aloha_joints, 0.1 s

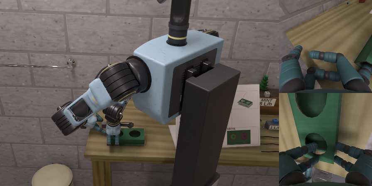R joints 64 -6 -119 82 -125 77 149, 327 40 24, 22 -20 -96, -68 67 -30, 33, tips 19 -24 109, 19 26 110, -19 26 110, -19 -24 109. L joints 41 22 -79 53 133 -41 -22, 474 0 26, 6 -84 -53, -99 0 -11, 25, tips 19 -25 104, 19 -66 131, -19 22 85, -19 99 108. Torso joints 875. Base. Camera -484 728 927, 59 -62 -52, -71 -71 4
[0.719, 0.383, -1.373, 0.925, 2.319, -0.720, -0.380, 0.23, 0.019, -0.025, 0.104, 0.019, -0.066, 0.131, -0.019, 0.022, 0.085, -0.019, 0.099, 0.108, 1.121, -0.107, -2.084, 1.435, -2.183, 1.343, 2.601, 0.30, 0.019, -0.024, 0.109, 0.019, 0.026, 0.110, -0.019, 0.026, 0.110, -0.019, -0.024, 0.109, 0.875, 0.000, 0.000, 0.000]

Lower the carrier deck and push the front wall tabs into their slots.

[0.673, 0.374, -1.324, 0.912, 2.326, -0.695, -0.513, 0.23, 0.019, -0.025, 0.104, 0.019, -0.066, 0.131, -0.019, 0.022, 0.085, -0.019, 0.085, 0.120, 1.133, -0.061, -2.064, 1.445, -2.156, 1.306, 2.552, 0.16, 0.019, -0.024, 0.109, 0.019, 0.019, 0.106, -0.019, 0.018, 0.106, -0.019, -0.016, 0.108, 0.874, 0.000, 0.000, 0.000]
